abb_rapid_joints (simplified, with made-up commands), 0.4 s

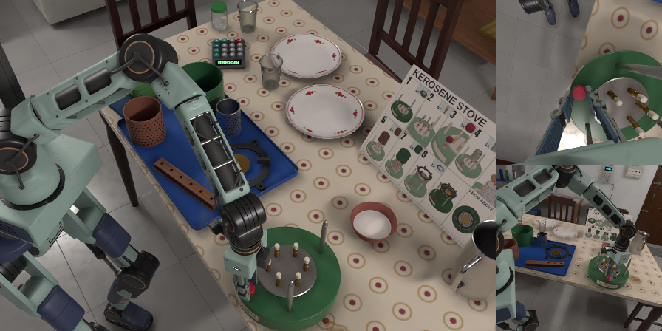R joints -38 60 -54 95 57 56 144, 565 15 854, 1 0 -100, 2 100 0, 30. Torso joints 370. Base. Camera 803 -515 1958, -26 60 -76, 93 38 -2
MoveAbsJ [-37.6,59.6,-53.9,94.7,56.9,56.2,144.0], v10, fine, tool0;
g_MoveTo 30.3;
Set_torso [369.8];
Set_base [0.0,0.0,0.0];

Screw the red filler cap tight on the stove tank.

MoveAbsJ [-38.1,60.3,-55.1,94.8,58.2,57.3,153.1], v20, fine, tool0;
g_MoveTo 25.6;
Set_base [-0.2,0.2,0.0];
